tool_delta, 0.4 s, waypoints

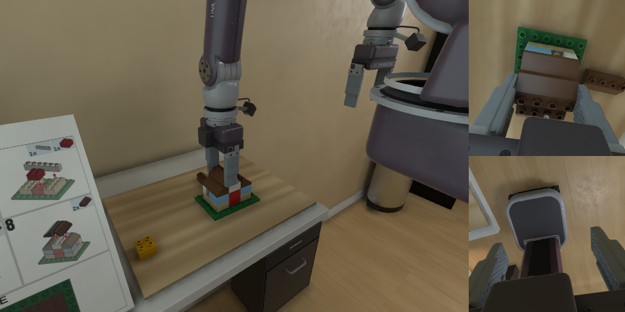R 322 150 613, 0 100 0, 86 0 51, 94. L -26 289 486, 0 100 0, -58 0 82, 63. Base. Camera 379, 0 45 89, 100 -1 0

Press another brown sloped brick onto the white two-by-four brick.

R502499500500500500500 L500500501500500500514 B500500500
